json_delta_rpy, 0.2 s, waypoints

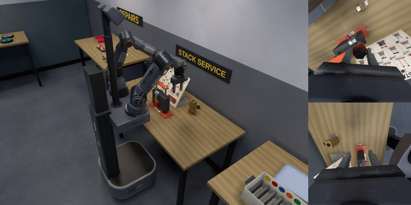R 388 -211 1040, -1 1 -100, -100 -1 0, 54. L 384 73 1013, 0 0 -100, 56 83 0, 43. Base. Camera -499 -1262 1897, 44 68 -58, 84 -54 0

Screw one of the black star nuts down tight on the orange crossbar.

{"right": {"position": {"x": 0.0, "y": -0.1, "z": -0.1}, "rotation": {"roll": -0.1, "pitch": 0.0, "yaw": 0.0}}, "left": {"position": {"x": 0.0, "y": -0.3, "z": 0.6}, "rotation": {"roll": 0.0, "pitch": 0.0, "yaw": 6.2}}}
